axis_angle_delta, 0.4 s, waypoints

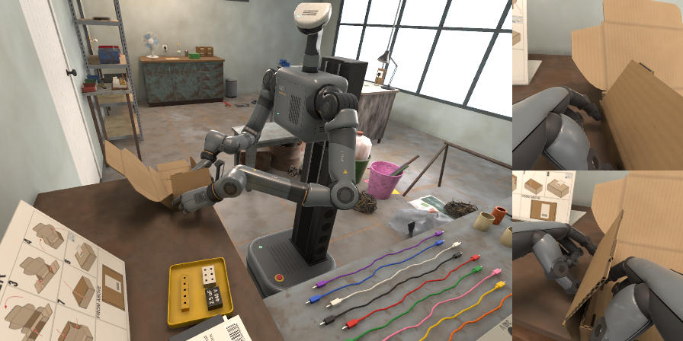R 516 79 37, -6 53 -85, 100 1 -7, 83, tips 17 -25 115, 29 105 124, 6 44 75, -13 40 67. L 578 120 42, 11 -66 -75, -99 -15 -1, 42, tips 17 -9 124, 27 -90 125, 6 -44 75, -13 -40 67. Base. Camera 686 892 614, -38 -78 -49, -91 41 4

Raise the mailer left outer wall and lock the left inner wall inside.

right position: 0.2 -0.5 -0.8; rotation: 0.14 0.16 0.98 1.3; gripper: 6.8; thumb: -0.3 0.9 0.4; index: 0.0 0.1 0.0; middle: 0.0 0.0 0.1; ring: 0.0 0.0 0.0
left position: -0.3 0.2 -0.1; rotation: -0.47 0.20 -0.86 1.6; gripper: 2.5; thumb: 0.0 0.1 0.0; index: -0.3 3.0 -0.4; middle: 0.0 0.0 0.0; ring: 0.0 0.0 0.0
base: 0.0 0.0 0.0
